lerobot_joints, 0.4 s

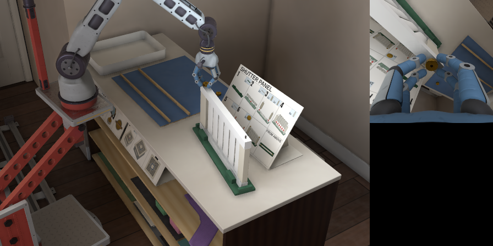R joints 40 29 100 0 52 -160, 662 -363 271, 0 0 -100, -49 87 0, 20, tips 19 -18 147, 18 18 146, -18 18 146, -18 -18 147. Torso joints 494. Base. Camera -585 -1760 1404, 51 63 -58, 78 -63 0
{"j1.pos": 40.5, "j2.pos": 29.0, "j3.pos": 99.5, "j4.pos": 0.0, "j5.pos": 51.5, "j6.pos": -159.5, "grip.pos": 16, "thumb_x.pos": 18.7, "thumb_y.pos": -17.8, "thumb_z.pos": 146.6, "index_x.pos": 18.4, "index_y.pos": 18.3, "index_z.pos": 146.5, "middle_x.pos": -18.4, "middle_y.pos": 18.1, "middle_z.pos": 146.4, "ring_x.pos": -18.4, "ring_y.pos": -18.3, "ring_z.pos": 146.6, "t1.pos": 494.1, "forward.pos": 0.0, "left.pos": 0.0, "turn_left.pos": 0.0}

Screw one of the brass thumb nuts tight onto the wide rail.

{"j1.pos": 40.4, "j2.pos": 29.1, "j3.pos": 99.7, "j4.pos": 0.0, "j5.pos": 51.3, "j6.pos": -167.5, "grip.pos": 16, "thumb_x.pos": 18.9, "thumb_y.pos": -18.1, "thumb_z.pos": 146.5, "index_x.pos": 18.4, "index_y.pos": 18.4, "index_z.pos": 146.4, "middle_x.pos": -18.4, "middle_y.pos": 18.3, "middle_z.pos": 146.3, "ring_x.pos": -18.4, "ring_y.pos": -18.2, "ring_z.pos": 146.7, "t1.pos": 494.1, "forward.pos": 0.0, "left.pos": 0.2, "turn_left.pos": 0.0}
